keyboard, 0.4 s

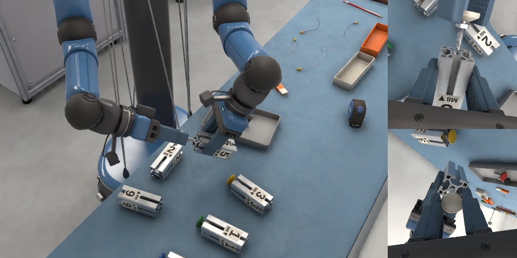R -36 702 636, 86 50 14, -42 53 74, 29. L 31 735 648, -49 87 -8, -16 0 99, 40. Camera 870, 0 73 69, 100 0 0

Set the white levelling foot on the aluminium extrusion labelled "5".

R> d5 f3 w1 x29 L> x40
